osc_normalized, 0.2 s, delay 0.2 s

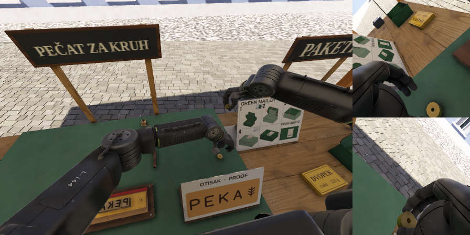R 503 -321 241, 0 0 -100, 100 0 0, 19, tips 13 23 104, 20 54 105, 5 55 105, -9 36 47, -18 35 42. L 385 -284 76, -1 1 -100, 1 100 1, 40, tips 13 -13 104, 20 -66 106, 5 -66 105, -8 -34 56, -18 -33 50. Base. Camera 133 -19 612, 68 -13 -73, -19 -98 0

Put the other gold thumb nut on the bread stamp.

[0.000, 0.000, 0.000, 0.000, 0.000, 0.000, 0.89, 0.000, 0.000, 0.000, 0.000, 0.000, 0.000, 0.000, 0.000, 0.000, 0.000, 0.000, 0.000, 0.000, 0.000, 0.000, 0.000, 0.000, 0.000, 0.000, 0.000, 0.000, 0.00, 0.000, 0.000, 0.000, 0.000, 0.000, 0.000, 0.000, 0.000, 0.000, 0.000, 0.000, 0.000, 0.000, 0.000, 0.000, 0.000, 0.000, 0.000]
